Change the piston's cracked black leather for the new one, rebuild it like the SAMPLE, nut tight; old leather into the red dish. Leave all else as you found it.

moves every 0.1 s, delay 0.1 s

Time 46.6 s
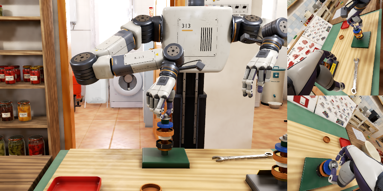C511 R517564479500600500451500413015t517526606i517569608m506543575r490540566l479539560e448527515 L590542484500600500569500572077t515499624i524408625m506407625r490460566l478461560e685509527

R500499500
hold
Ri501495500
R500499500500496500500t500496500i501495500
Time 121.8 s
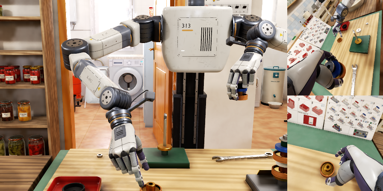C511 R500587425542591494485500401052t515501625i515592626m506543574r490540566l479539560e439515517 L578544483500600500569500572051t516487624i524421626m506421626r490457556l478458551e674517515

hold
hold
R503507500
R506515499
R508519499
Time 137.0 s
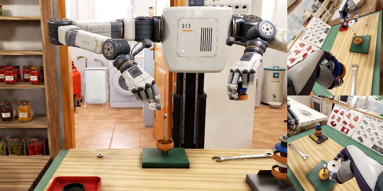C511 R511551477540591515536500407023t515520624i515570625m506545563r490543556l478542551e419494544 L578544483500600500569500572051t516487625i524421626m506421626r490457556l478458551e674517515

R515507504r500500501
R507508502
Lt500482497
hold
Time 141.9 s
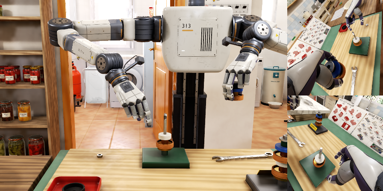C511 R497564478528595512543498410039t515510624i515584626m506543574r490540565l478539559e417494550 L572545483500600500569500572051t515487624i524421626m506421626r490457556l478458551e669519510

R445483506494492512500 L455503496
R446483506494492511500 L455503496
R447483506494493511500 L454502496
R453485505495493510500 L454502496e455503479
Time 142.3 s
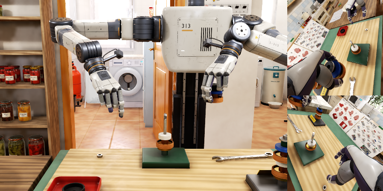C511 R474557481512599506553499415039t515510624i515584626m506543574r490540566l478539560e414492567 L555546481501600500569499572051t515487624i524421626m506421626r490457556l478458551e651524499

R462488504496494508500 L453503496e455501481
R475492502497496505500 L456503495
R488497501 L459503496
L466503497
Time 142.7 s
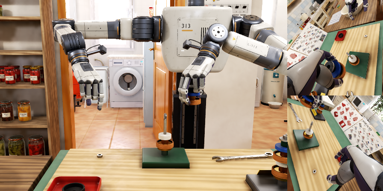C511 R459552482501600500559499419039t515510624i515584626m506543574r490540566l478539560e414492576 L537548480501600500569499572051t515487624i524421626m506421626r490457556l478458551e633525491

L473504498
R501500500 L480504498
L485504499
L487505500
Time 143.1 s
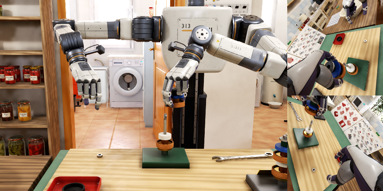C511 R458552482500600500559500420039t515510624i515584626m506543574r490540566l478539560e414492577 L525550479501600500569499572051t515487624i524421626m506421626r490457556l478458551e621526489

L488506500
L488506500
L489506500
L491505500
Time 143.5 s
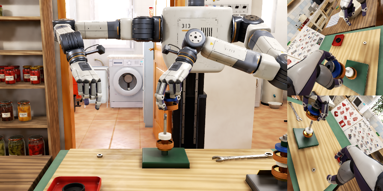C511 R458552482500600500559500420039t515510624i515584626m506543574r490540566l478539560e414492576 L520552479500600500569500572051t515487624i524421626m506421626r490457556l478458551e617527489

hold
hold
hold
hold
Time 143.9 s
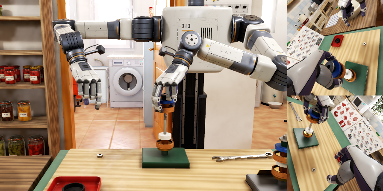C511 R458552482500600500559500420039t515510624i515584626m506543574r490540566l478539560e414492576 L518554479500600500569500572051t515487624i524421626m506421626r490457556l478458551e615528490

Rt500498500i500503500
Rt500491501i500510500
Rt500483500i500517499
Rt500481499i500518498
Rt500486498i500512498
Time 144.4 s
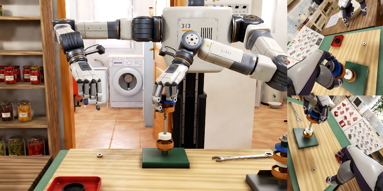C511 R458552482500600500559500420052t515501625i515593626m506543574r490540566l478539560e414492576 L518554479500600500569500572051t515487624i524421626m506421626r490457556l478458551e615528490

hold
hold
hold
L500500500
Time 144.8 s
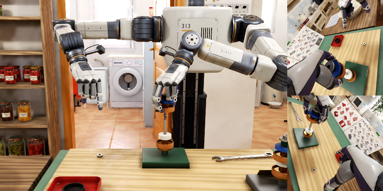C511 R458552482500600500559500420072t515488623i515605624m506543574r490540566l478539560e414492576 L518554479500600500569500572051t515487624i524421626m506421626r490457556l478458551e615528490

L499501500
L499502500
L499503500
L499504500
L500504500
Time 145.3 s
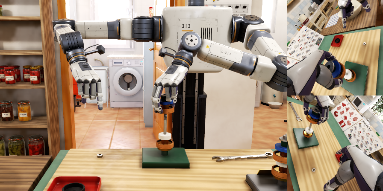C511 R458552482500600500559500420072t515488623i515605624m506543574r490540566l478539560e414492576 L517554479500600500569500572051t515487624i524421626m506421626r490457556l478458551e615528490

L500504500
L500503500
L500503500
L500503500
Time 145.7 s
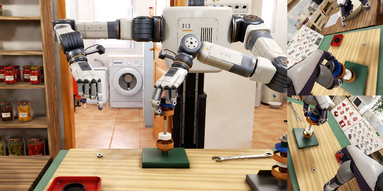C511 R458552482500600500559500420072t515488623i515605624m506543574r490540566l478539560e414492576 L517556479500600500569500572051t515487624i524421626m506421626r490457556l478458551e615529490

L500503500
L500503500
L500503500
hold
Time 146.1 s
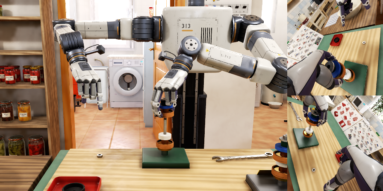C511 R458552482500600500559500420072t515488623i515605624m506543574r490540566l478539560e414492576 L517558479500600500569500572051t515487624i524421626m506421626r490457556l478458551e615530491

L500501500
hold
hold
hold
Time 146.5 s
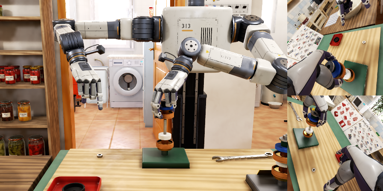C511 R458552482500600500559500420072t515488623i515605624m506543574r490540566l478539560e414492576 L517559479500600500569500572051t515487624i524421626m506421626r490457556l478458551e615530491

R501509501500504500500t500516501i500489501 L500502500
R502519501500508500500t500517500i500489502 L501505500
R502526502500511500500t500515497i500487500 L501507500
R502526502500511501500t500510492i500488491 L501507500
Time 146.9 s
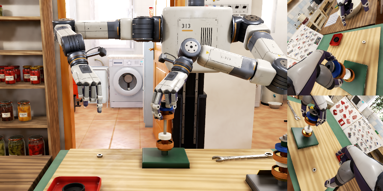C511 R458556483500600500555500417055t515500624i515596625m506543574r490540566l478539560e414492577 L517560479500600500569500572051t515487624i523421626m506421626r490457556l478458551e616531491

R503526502500512501500t501512484i500488488 L500507500
R503526502500512500500i501489484 L500507500
R503527501499512500500t501511490i501490489 L500507500
R502526501499511500500t501510496i502490494 L500507500
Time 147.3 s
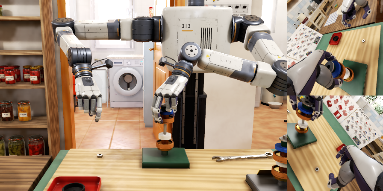C511 R459566483500600500541500409032t516515610i515581613m506543574r490540566l478539560e414492575 L517563479500600500569500572051t515487624i524421626m506421626r490457556l478458551e616532492

R503526502500511500500t501510499i501490499 L500507501e502501501
R502526502500511500500t500502500i500495500 L500507500e502501501
R503526502500511500500i500496500 L500507500e502502501
R502526502500512500500t500498500 L500508500e502504502
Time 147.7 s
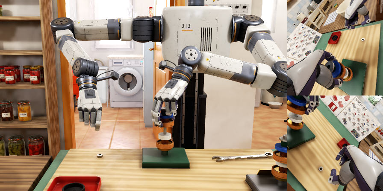C511 R460577484500600500527500404017t517525607i517569608m506543574r490540566l478539560e414493571 L518566479500600500569500572051t515487624i524421626m506421626r490457556l478458551e617533493

R502527502500512500500t500502500 L500507500e502503502
R502526501499512500500 L500507500e501503502
R503525501499511500500t500502499i500497499m500500499l501500499e502505481 L500508500e501503502
R503521501500509500500t501502500i500499500m500501500l501500500 L500509501e501504502
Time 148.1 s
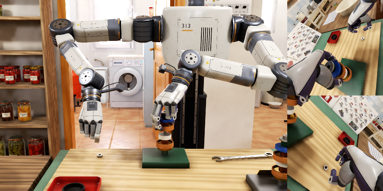C511 R461587484500600500511500401016t517524607i517567608m506543574r490540566l478539560e415496565 L517569479500600500569500572051t515487624i524421626m506421626r490457556l478458551e617535493

R501513500500506500500t501503499i501497499m500500499l500500499 L500509500
Rt501501500i500501500m500500501l500501500 L500508500
L500505500
Rl500500501
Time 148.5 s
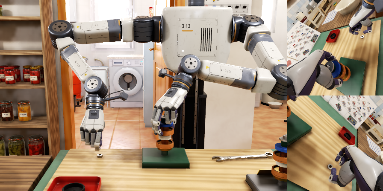C511 R461593485500600500502500400012t518527606i518565607m506543574r490540566l479539559e415497560 L517573479500600500569500572051t515487624i523421626m506421626r490457556l478458551e617536494

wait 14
Lt502481497
hold
hold
L500501500t501488499i500506499m500506499
Lt500497500i500501500m500501500
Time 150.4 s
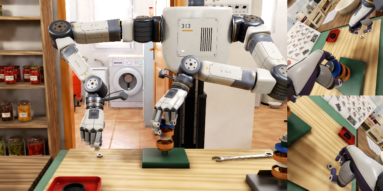C511 R461593485500600500503500400014t518527606i517567607m506543575r490540566l478539560e415497560 L517573479500600500569500572051t515487624i524421626m506421626r490457556l478458551e617537495

Lt500502500i500498500m500498500
Lt500503500i500496500m500496500
Lt500506500i500493500m500493500r500501501l500500501
L500500500t500513500i500487500m500488500r500502504l501502503
Lt500509500i500490500r500501503l501502506
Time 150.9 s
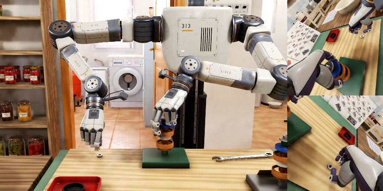C511 R461593485500600500503500400014t518527606i517567607m506543575r490540566l478539560e415497560 L517574479500600500569500572059t515491624i524417626m506417626r490457556l478458551e617537495

Lr500502506l500501503
R500502500 L500496500r500500504l501502503
R500507500 L500486500r500500504l501502503
R501512500 L500474500r500500503
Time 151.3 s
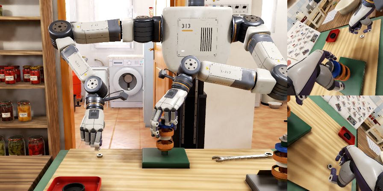C511 R461593485500600500503500400014t518527606i517567607m506543575r490540566l478539560e415498560 L518573479500600500569500572077t515500625i524407626m506407626r490459562l478460556e617536495

R501514500 L500466500l500500502
R501513500500499500500 L501463500r500500502
R500510500 L505463500t500499500r500500502l500499501e501481490
R500507500 L514467502
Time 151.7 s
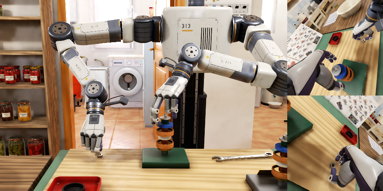C511 R462598485500600500503500400014t518527606i517567607m506543575r490540566l478539560e416499558 L518561479500600500569500572078t515500624i524407626m506407626r490459565l479461559e616532492

R500506500 L530476502
R500505500 L538486503
L528493502
hold
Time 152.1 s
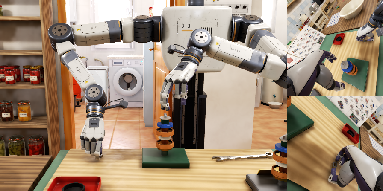C511 R462601485500600500503500400014t518527606i517567607m506543575r490540566l478539560e416500556 L527551479500600500569500572077t515499624i524407626m506407626r490459566l479461559e624527490

hold
hold
hold
hold
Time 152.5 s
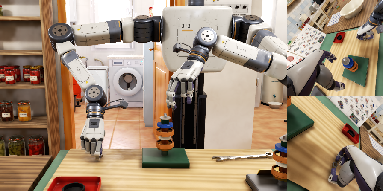C511 R461601485500600500503500400014t518527606i517567607m506543575r490540566l478539560e416500556 L530550480500600500569500572077t515499624i524407626m506407626r490459566l479461559e627527491

hold
hold
R500500500
hold
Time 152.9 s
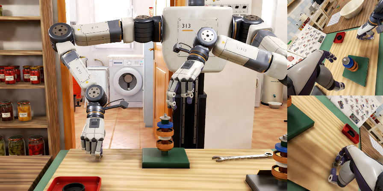C511 R462601485500600500503500400014t518527606i517567607m506543575r490540566l478539560e416500556 L530550480500600500569500572077t515499624i524407626m506407626r490459566l479461559e627527491

hold
Rt500502500i500498500
Rt500505500i500496500
hold
Ri501496500
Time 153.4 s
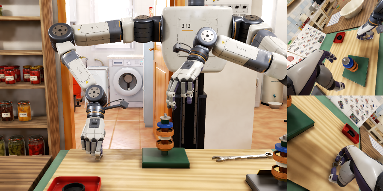C511 R462601485500600500503500400010t518529606i518564607m506543575r490540566l478539560e416500556 L530550480500600500569500572077t515499624i524407626m506407626r490459566l479461559e627527491

Rt500502500i501496500
Ri501496500
Rt500497500i499500500
Rt500501499i500498499m500500499l500500499
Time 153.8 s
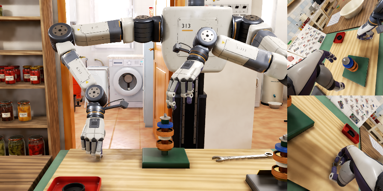C511 R462601485500600500503500400006t518531607i519561608m506543575r490540566l478539560e416500556 L530550480500600500569500572077t515499624i524407626m506407626r490459566l479461559e627527491

Rt500505497i500496497m500500497r500500497l501500497
Rt501508497i502492497
Ri501493497m500500497r500500497 L501500500
R500497500i501492497m500500497r500500497l501501497 L516498501
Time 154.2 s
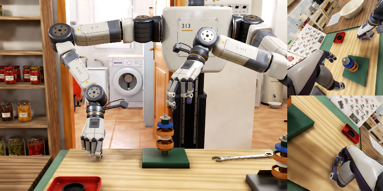C511 R462601485500600500503500400005t518532606i519560607m506543572r490540563l479539557e416500556 L530550480500600500569500572077t515499624i524407626m506407626r490459566l479461559e627527491

R500492500t500507497m500500497 L537495503
R501487500m500500497r500500497 L553493504
R501483500m500500497r500500497l500500498 L557492505500500501500e557492519
R501476500500492501500 L557492505e558490524
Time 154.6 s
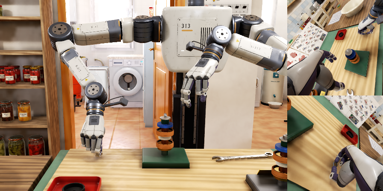C511 R462598485500600500503500400005t518532606i518560608m506543568r491540560l479540555e416499557 L545549480500600500569500572077t515499624i524407626m506407626r490459566l479461559e638526494

R500469500501482500500m500500497r499501497l500500498 L556492505e556486528
R501468500501475500500 L548494505
R505472500500473500500m500500497l500501498 L537495504
R507476500500473500500 L528496502
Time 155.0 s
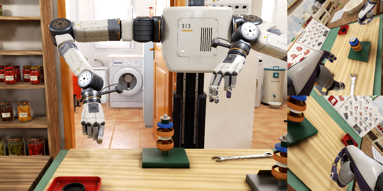C511 R462586485499600501527501404005t518532606i518560608m506543565r490541557l479540552e415495565 L565546482499600500569501572077t515499624i524407626m506407626r490459566l479461559e661522504

R507478498500473500500 L526497501
R511478498500471499500m500501499r500502499l500501499 L528497502
R520478498500466499500 L532496502
R527478499500463499500 L534495503
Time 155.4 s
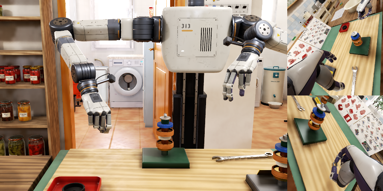C511 R466577484500600500561500421005t518532606i518560608m506544563r490542556l478541551e414494567 L576544483499600500569500572077t515499624i524407626m506407626r490459566l479461559e672518512

R533477498500457500500e503495466 L534495502
R538476497500451500500e508492454 L530496502
R542475496500445500500 L521498501
R545474496501443500500 L510499501
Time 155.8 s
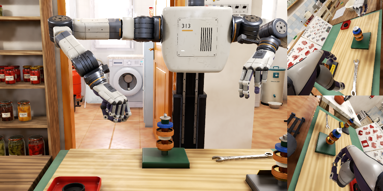C511 R479568483499600500595501470005t518532606i518560608m506544563r490543556l478542551e416492556 L589542484499600500569500572077t515499624i524407626m506407626r490459566l479461559e683512524

R544476496501444500500e527491434 L503500500
R543477496501445500500
R541481497500444500500
R537487498501444500500e545497439
